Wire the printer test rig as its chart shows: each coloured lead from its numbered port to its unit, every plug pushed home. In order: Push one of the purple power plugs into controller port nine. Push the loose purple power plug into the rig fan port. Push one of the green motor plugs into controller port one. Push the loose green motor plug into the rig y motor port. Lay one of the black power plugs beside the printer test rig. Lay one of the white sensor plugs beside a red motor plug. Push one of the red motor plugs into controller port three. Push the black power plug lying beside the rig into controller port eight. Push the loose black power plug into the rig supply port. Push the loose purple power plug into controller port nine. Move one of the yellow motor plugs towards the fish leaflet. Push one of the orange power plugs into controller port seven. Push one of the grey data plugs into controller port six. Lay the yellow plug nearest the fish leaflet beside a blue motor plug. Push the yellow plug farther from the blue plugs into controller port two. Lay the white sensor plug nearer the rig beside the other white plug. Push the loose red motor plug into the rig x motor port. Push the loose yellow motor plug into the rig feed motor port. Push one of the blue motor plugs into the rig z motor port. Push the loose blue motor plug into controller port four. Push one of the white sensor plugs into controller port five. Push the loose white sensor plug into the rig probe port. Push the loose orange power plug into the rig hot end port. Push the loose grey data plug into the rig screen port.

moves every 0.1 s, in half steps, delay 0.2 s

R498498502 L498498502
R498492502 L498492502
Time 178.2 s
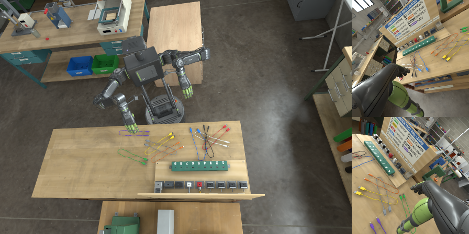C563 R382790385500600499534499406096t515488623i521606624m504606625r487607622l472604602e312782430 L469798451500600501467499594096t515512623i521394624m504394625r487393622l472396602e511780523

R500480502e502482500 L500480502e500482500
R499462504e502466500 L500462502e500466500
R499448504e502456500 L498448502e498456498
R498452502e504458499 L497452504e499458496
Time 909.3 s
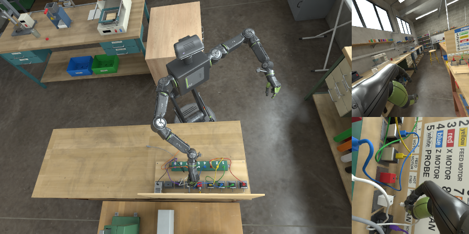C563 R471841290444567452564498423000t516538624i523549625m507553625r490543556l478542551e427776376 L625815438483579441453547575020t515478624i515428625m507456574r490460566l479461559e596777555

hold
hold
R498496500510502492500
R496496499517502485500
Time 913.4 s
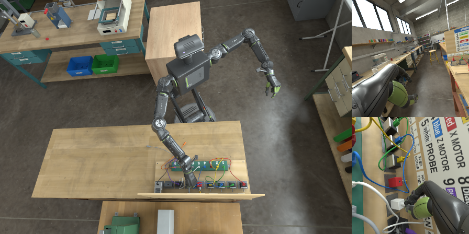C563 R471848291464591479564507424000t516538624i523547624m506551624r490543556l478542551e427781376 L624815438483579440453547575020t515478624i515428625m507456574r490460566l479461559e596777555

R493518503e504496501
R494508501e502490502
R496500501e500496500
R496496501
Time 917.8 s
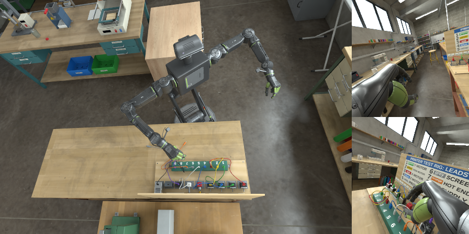C563 R463816335560580488547454425024t515527624i524566625m506567625r490540566l478539559e369779411 L624814438483579440453547575020t515478624i515428625m507456574r490460566l479461559e596777555

R500498500500500500500
R500498502
hold
hold
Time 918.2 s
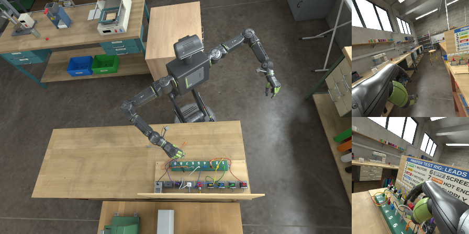C563 R462815337561578489547453425024t515527624i524566625m506567625r490540566l478539559e369779413 L624815438483579441453547575020t515478624i515428625m507456574r490460566l479461559e596777555

B500499500
B497493496
B492482490
B485469483
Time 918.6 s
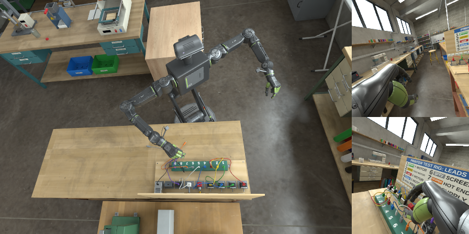C563 R462815337561578489547453425024t515527624i524566625m506567625r490540566l478539559e367779413 L624815438483579441453547575020t515478624i515428625m507456574r490460566l479461559e595777554

B480457477
B476449472
B474445469
B474445469
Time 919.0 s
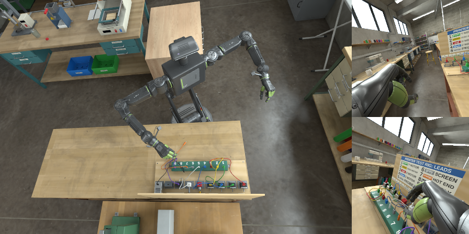C563 R443815336560579486544453423024t515527624i524566625m506567625r490540566l478539559e352779417 L609815430480578441457547577020t515478624i515428625m507456574r490460566l479461559e585777548

B476448471
B479455475
B483464480
B488475486
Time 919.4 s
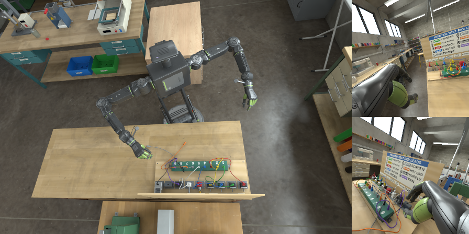C563 R401815337559578481536453420024t515527624i524566625m506567625r490540566l478539559e320779425 L575814415476579443464547581020t515478624i515428625m507456574r490460566l479461559e565777535

B495488493
hold
hold
hold
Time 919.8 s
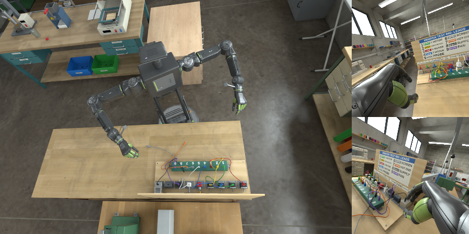C563 R381815339559578478532453418024t515527624i524566625m506567625r490540566l478539559e304779431 L559814410473579444468547582020t515478624i515428625m507456574r490460566l479461559e554777530

hold
hold
hold
hold
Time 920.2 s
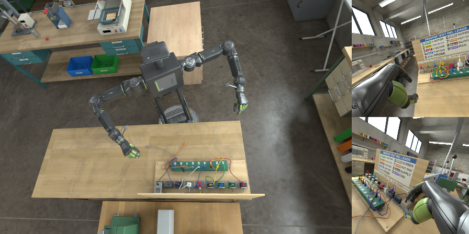C563 R384815339558579478533453418024t515527624i524566625m506567625r490540566l478539559e305779430 L561815409473579444468547582020t515478624i515428625m507456574r490460566l479461559e554777530

hold
hold
L488504498502498498500t500495500i500504500
L475508493504494499500
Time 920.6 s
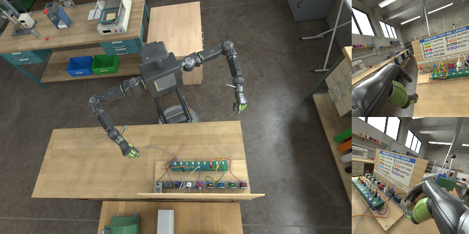C563 R383815339558578478533453418024t515527624i524566625m506567625r490540566l478539559e305779431 L560814409473579444468547582020t515478624i515428625m507456574r490460566l479461559e554777530

L467508491504494499500i500504500
L465508491506494499500t500497499
L465510491507494497500t500499500
L466510489505492497500t500497499i500504499
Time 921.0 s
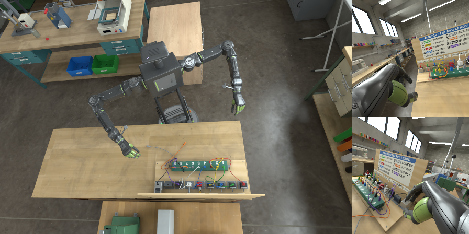C563 R383815339558578478533453418024t515527624i524566625m506567625r490540566l478539559e305779430 L555817408476581446465545583014t515473624i515432625m507456574r490460566l479461559e555777528

L466510489504492499500t501492498i501509498m500500497r500500498l500500498
L464510488504492499500t500499500i500501500m499500500r499500500l500500501
L454516484507492497500t500497500i500503500m500500499r500500499l500500499
L430526475511488496500t499505501i499495501m500500502r500500501l500500501
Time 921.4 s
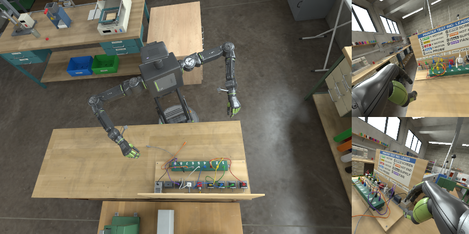C563 R383815339558578478533453418024t515527624i524566625m506567625r490540566l478539559e305779430 L549819405479583448462542583008t515469623i516437624m507456573r490460565l479461559e556778526

L409532467515482497500
L401532465515480497500t500504501
L401534465517482497500
L401534465517482497500
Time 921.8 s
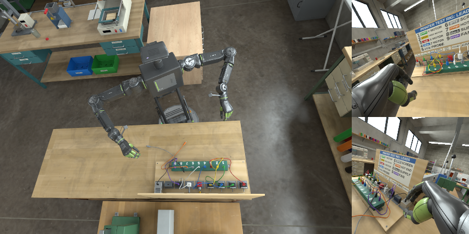C563 R383815339558578478533453418024t515527624i524566625m506567625r490540566l478539559e305779431 L532826399486588454454535582011t515471624i515434625m506457574r490460566l479461559e559786509

L401536467517482495500
L403536467517482495500
L403536467519482498500
L403536467519482498500e428542365
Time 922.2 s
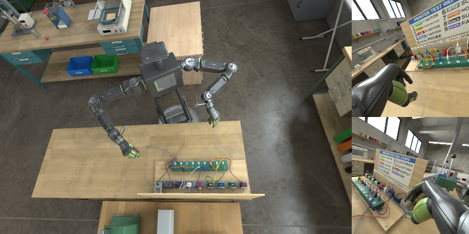C563 R383815339558578478533453418024t515527624i524566625m506567625r490540566l478539559e305779431 L511833392494593464444527579012t515473624i515434625m506456574r490460566l479461559e554799480

L403534466519482498500e420528373
L403534466518484500500e409524385
L403536467518484500500e400524400
L403536467518484500500e394524412
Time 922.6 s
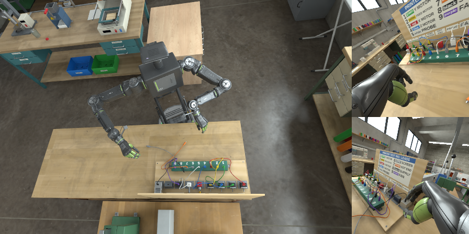C563 R383815339558578478533453418024t515527624i524566625m506567625r490540566l478539559e305779431 L490842384499597477434517574012t515473624i515434625m506456574r490460566l479461559e537807453

L405536466518484500500e389520426
L407542466518484502500e386520440
L420544471516486501500e397516456
L450548484514490503500e429514477
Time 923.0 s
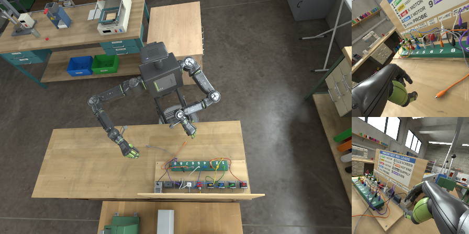C563 R383816339558578478533453418024t515527624i524566625m506567625r490540566l478539559e305779431 L472849378501599489427508568012t515473624i515434625m506456574r490460566l479461559e520811439

L480540496510492502500
L498520502
hold
hold
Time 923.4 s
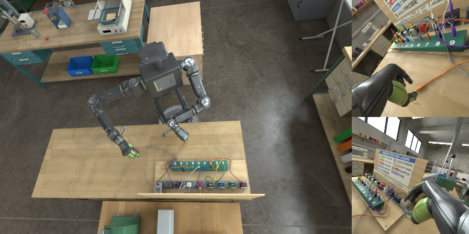C563 R383816339558578478533453418024t515527624i524566625m506567625r490540566l478539559e305779431 L460860374500600501421500561012t515473624i515434625m506456574r490460566l479461559e503814433

hold
hold
hold
L504498501
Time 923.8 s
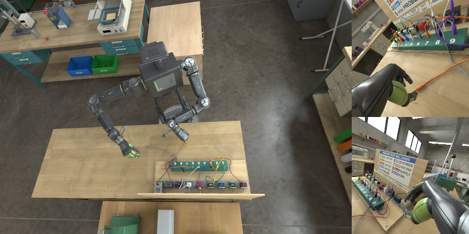C563 R383815339558578478533453418024t515527624i524566625m506567625r490540566l478539559e305779431 L460860374500600500421500561012t515473624i515434625m506456574r490460566l479461559e504814433

hold
hold
hold
L505516497500502500500
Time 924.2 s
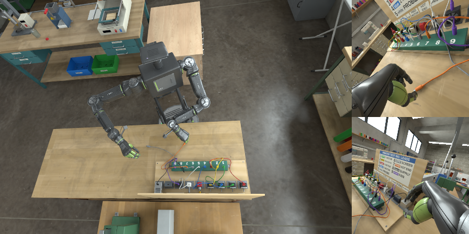C563 R383815339558578478533453418024t515527624i524566625m506567625r490540566l478539559e305779431 L460860374500600500421500561012t515473624i515434625m506456574r490460566l479461559e504814433

L509534494500504500500
L507538495500504500500
L504532499498504500500
L502524502
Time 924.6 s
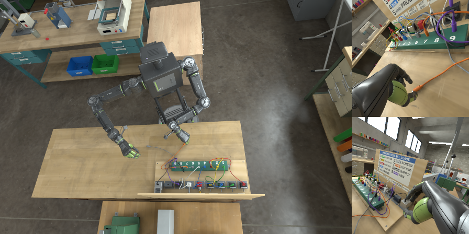C563 R383815339558578478533453418024t515527624i524566625m506567625r490540566l478539559e305779431 L461865373500600500422500563012t515473624i515434625m506456574r490460566l479461559e504816434

L501518504
L500508502
hold
hold
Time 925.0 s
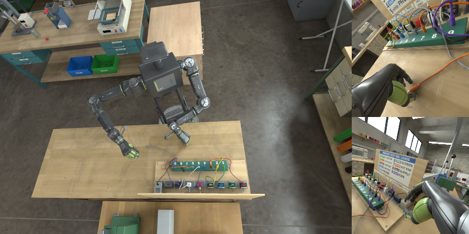C563 R383815339558578478533453418024t515527624i524566625m506567625r490540566l478539559e305779431 L461869372500600499423501564012t515472624i515434625m506456574r490460566l479461559e504818435

Lt501501500
L502504502500500500500t501495500i500504500
L502502502
Li500504500
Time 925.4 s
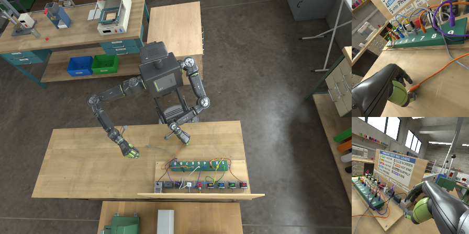C563 R383815339558578478533453418024t515527624i524566625m506567625r490540566l478539559e305779430 L461869372500600500423500564012t514472624i515434625m506456574r490460566l479461559e503818435

L504500503t501494500i500504500
Lt501494500i500504500
Lt501494500i501504500
Lt501493499i501504500
